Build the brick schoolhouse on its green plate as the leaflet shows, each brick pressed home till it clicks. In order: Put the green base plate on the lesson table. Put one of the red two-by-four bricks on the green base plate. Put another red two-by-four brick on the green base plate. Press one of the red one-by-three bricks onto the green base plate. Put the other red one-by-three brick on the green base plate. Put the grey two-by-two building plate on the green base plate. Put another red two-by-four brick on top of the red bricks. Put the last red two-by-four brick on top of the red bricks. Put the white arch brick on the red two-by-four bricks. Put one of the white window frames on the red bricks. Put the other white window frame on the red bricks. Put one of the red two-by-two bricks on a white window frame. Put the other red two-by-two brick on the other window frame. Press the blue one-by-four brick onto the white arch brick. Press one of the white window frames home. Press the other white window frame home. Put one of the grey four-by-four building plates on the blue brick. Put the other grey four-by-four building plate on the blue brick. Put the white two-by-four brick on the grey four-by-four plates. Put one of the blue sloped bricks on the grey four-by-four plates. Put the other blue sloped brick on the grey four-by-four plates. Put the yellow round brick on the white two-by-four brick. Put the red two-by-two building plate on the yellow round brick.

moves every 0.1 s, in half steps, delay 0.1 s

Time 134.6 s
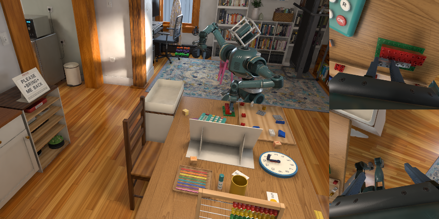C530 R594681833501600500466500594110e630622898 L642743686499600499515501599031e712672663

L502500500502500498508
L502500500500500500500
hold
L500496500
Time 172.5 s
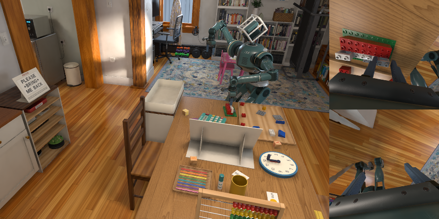C530 R623681871501600500466500594110e659622936 L647742710504600505509495599038e718673700

L500474500
L500484500
hold
hold
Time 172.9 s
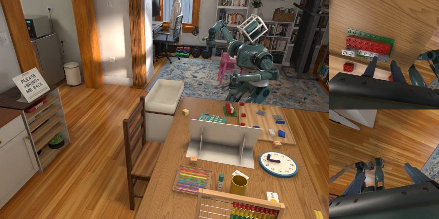C530 R623681871501600500466500594110e659622936 L647737710504600505509495599038e719671700

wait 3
L500500500
hold
hold
L500508498498502502500
L498518498495502505500
L499522496493502505500
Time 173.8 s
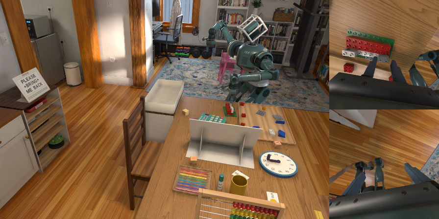C530 R623681871501600500466500594110e659622936 L647738710503600503510496599038e719671700

L499520496493502505500
L500514498
L500510500
hold
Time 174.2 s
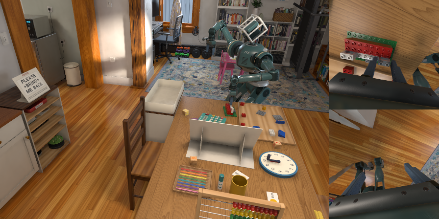C530 R623681871501600500466500594110e659622936 L646741709500600500511500599038e720672700

L500502500
L500500500500500500462
hold
hold
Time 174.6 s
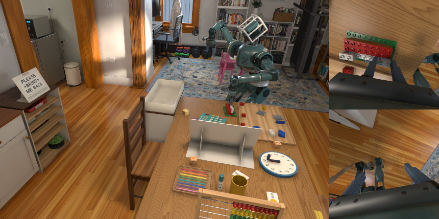C530 R623681871501600500466500594110e659622936 L646742709500600500511500599033e720673700

hold
hold
L500496500e500492498
L500492500
hold
